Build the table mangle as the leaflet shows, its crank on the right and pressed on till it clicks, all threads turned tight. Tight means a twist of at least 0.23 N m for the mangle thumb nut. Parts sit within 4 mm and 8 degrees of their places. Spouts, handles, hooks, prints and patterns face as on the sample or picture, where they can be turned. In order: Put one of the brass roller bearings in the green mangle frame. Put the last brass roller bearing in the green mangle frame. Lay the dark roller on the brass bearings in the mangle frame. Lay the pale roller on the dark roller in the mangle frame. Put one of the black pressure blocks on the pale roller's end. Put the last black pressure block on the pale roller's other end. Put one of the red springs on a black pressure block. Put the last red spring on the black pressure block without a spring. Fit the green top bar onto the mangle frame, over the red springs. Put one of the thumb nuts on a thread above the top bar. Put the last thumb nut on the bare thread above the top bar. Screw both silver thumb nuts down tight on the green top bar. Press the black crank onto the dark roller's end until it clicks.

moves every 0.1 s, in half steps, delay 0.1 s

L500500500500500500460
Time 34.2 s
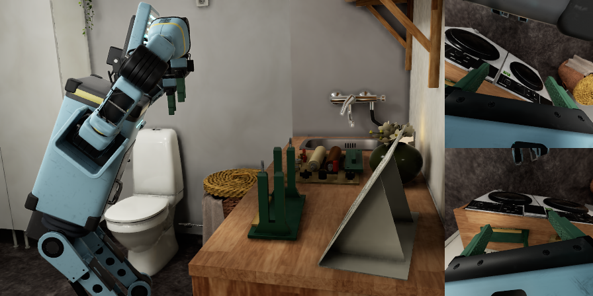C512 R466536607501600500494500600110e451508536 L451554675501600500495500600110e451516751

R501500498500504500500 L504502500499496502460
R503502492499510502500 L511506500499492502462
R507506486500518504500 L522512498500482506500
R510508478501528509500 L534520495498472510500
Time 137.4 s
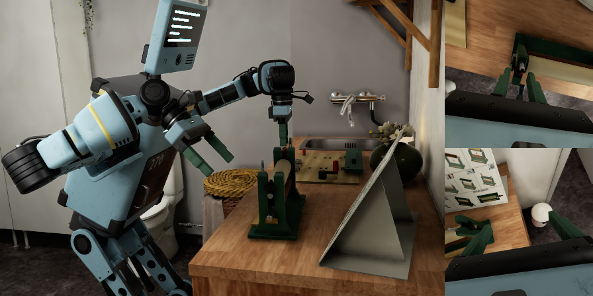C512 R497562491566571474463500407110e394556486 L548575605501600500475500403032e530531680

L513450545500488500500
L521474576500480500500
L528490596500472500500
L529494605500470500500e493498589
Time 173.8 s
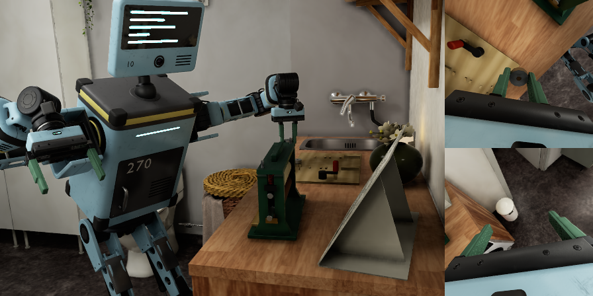C512 R422562470546571446424500435110e329556514 L556583643500600500401500487033e539556716

L476442410497468501500e541452419
L474444409498468499500
L474448409500468500500
L475448407500468500500
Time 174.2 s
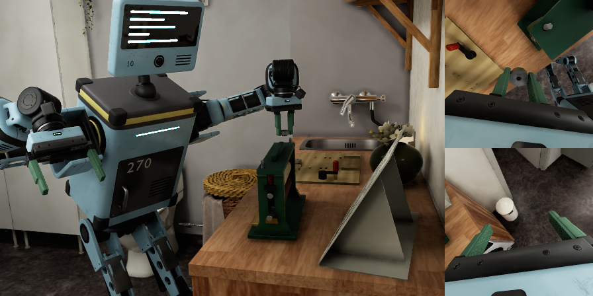C512 R422562470546571446424500435110e329556514 L550571623500600499407500464033e549546698

L472458404500468500500
L470470402500468500500e504446410
L470482397500468500500e495442411
L471490395498468499500e491454409
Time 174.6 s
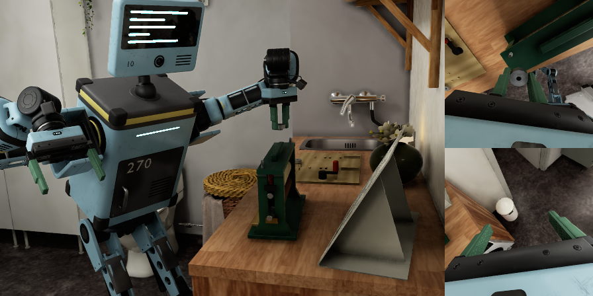C512 R422562470546571446424500435110e329556514 L544562602500600500419500442033e553536676

L471498395498468499500
L471502395498468499500
L471502395500470500500
L471502395500470500500
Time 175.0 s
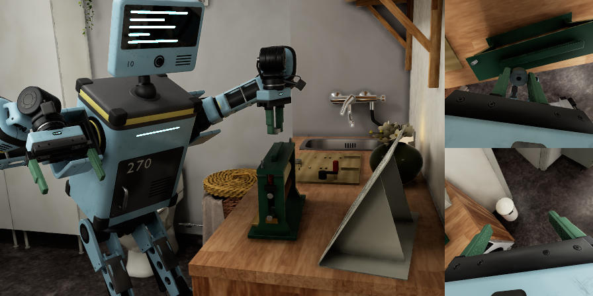C512 R422562470546571446424500435110e329556514 L538562579500600499435500424033e550528655

L469502395498468499500
L471502395498470499500
L471502395498470499500
L471502395500470500500
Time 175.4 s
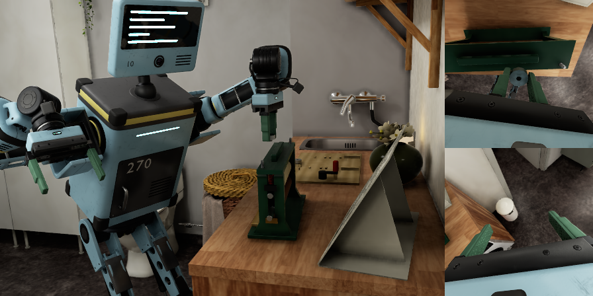C512 R422562470546571446424500435110e329556514 L531562556500600500454500411033e543525633

L473502405500472500500
L479502420498476499500
L487502444498482499500
L493500467498490499500
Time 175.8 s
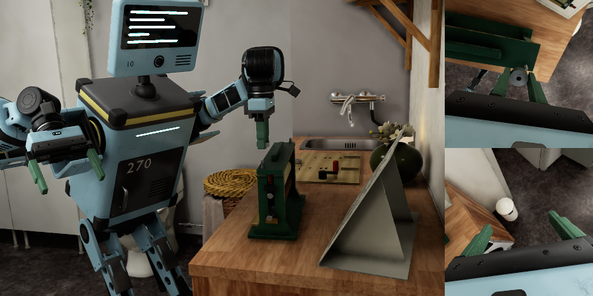C512 R422562470546571446424500435110e329556514 L525562536500600500473500404033e529526613

L497500484
L500500496500498500500
hold
hold
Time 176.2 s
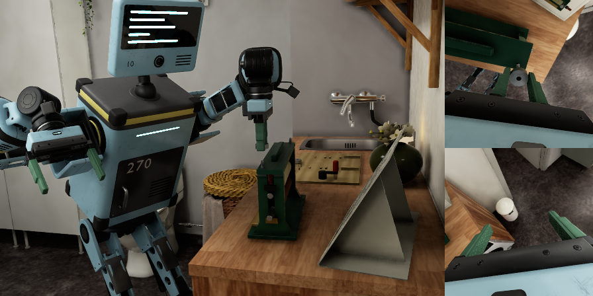C512 R422562470546571446424500435110e329556514 L524563533500600499476499403033e525526608

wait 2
L499512502
L499524502
L501526503
L499522502e507500509
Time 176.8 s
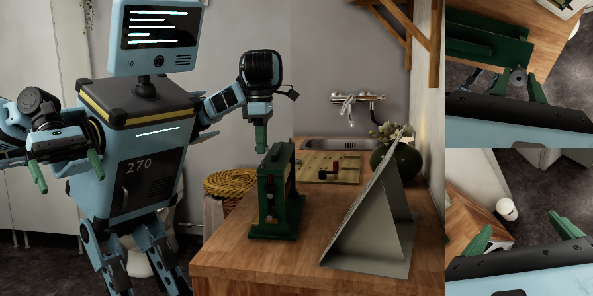C512 R422562470546571446424500435110e329556514 L524565533501600499476499403033e526527609

Le502496505
L500502500499500497500
hold
L500500500500500500500
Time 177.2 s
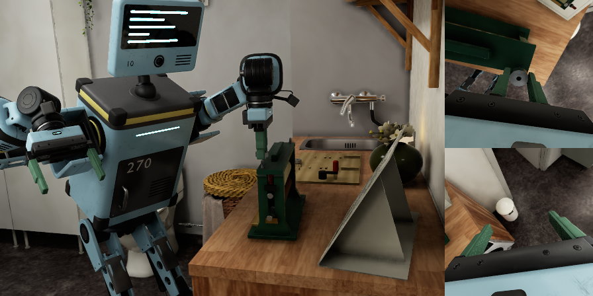C512 R422562470546571446424500435110e329556514 L524568534501600499476499403033e527527610

hold
L500502500
L500506500
L500510500
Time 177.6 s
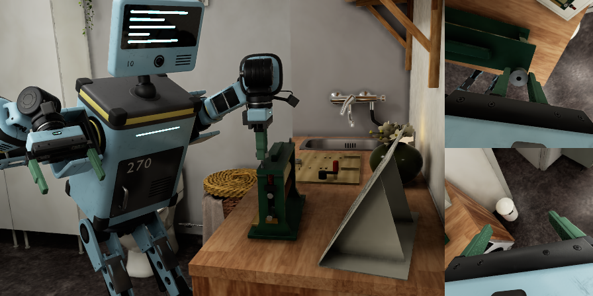C512 R422562470546571446424500435110e329556514 L524568533501600499476499403033e527528610

L500510500
L500508500
L500508500
L500510500
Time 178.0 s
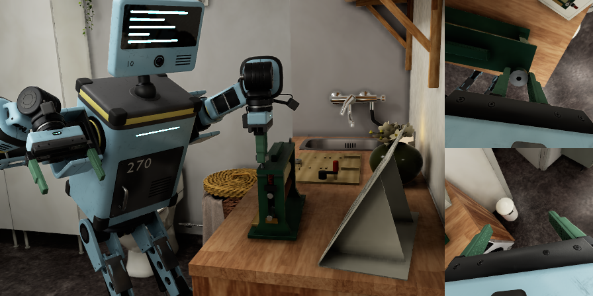C512 R422562470546571446424500435110e329556514 L524571533501600499476499403033e528529610

L500510500
L500508500
L500506500
hold
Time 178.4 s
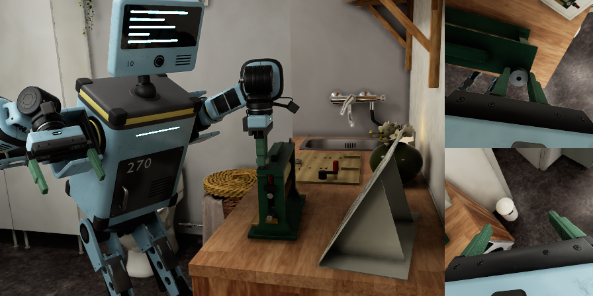C512 R422562470546571446424500435110e329556514 L524573533501600499476499403033e529529610

hold
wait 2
L500500500500500500513
L500498500
L500484500
